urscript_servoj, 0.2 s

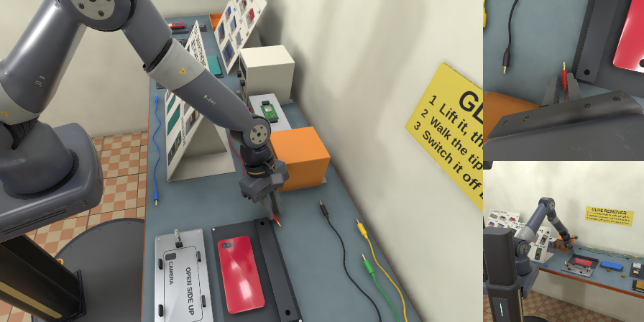R joints 27 57 79 -36 32 79, 527 -316 17, 10 -40 -91, -97 -22 -1, 17. Torso joints 513. Base. Camera 286 -604 602, 32 60 -74, 89 -46 0
servoj([0.4705, 1.0012, 1.3863, -0.6337, 0.5560, 1.3874])
rq_move(215)
set_torso([0.513])
set_base([0.000, 0.000, 0.0000])

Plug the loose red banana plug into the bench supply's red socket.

servoj([0.4706, 1.0114, 1.3813, -0.6417, 0.5555, 1.3951])
set_base([0.000, 0.000, -0.0002])
